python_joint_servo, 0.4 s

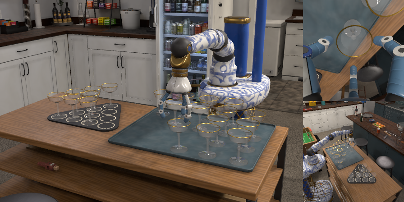R joints -17 67 -50 35 45 85 -9, 717 39 146, 7 -2 -100, 100 0 7, 90, tips 0 -53 147, 46 26 147, -46 26 147. Torso joints 589. Base. Camera 1927 588 633, -84 -46 -31, -47 88 -2
arm.servo_j([-0.297, 1.177, -0.876, 0.602, 0.784, 1.476, -0.151])
arm.gripper.move(0.090)
arm.move_thumb(0.000, -0.053, 0.147)
arm.move_index(0.046, 0.026, 0.147)
arm.move_middle(-0.046, 0.026, 0.147)
torso.move(0.589)
base.move(0.000, 0.000, 0.000)

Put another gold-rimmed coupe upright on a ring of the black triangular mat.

arm.servo_j([-0.312, 1.192, -0.868, 0.624, 0.784, 1.444, -0.147])
arm.gripper.move(0.096)
arm.move_thumb(0.000, -0.056, 0.147)
arm.move_index(0.049, 0.028, 0.147)
arm.move_middle(-0.049, 0.028, 0.147)
